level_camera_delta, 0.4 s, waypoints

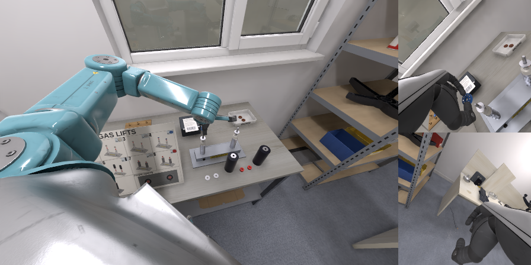R 568 359 59, 0 100 0, 98 0 -20, 22, tips 16 21 106, 17 72 108, 6 44 74. L 16 418 397, 0 100 1, 17 1 -99, 10, tips 18 -29 107, 19 -63 109, 6 -44 63. Base. Head 36 48. Camera 639, 0 74 67, 100 0 0

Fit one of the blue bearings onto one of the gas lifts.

R500500500t500500500i500500500m500500500 L498507500500501500490t500493496i501510495m500500500 B500500500 E500500
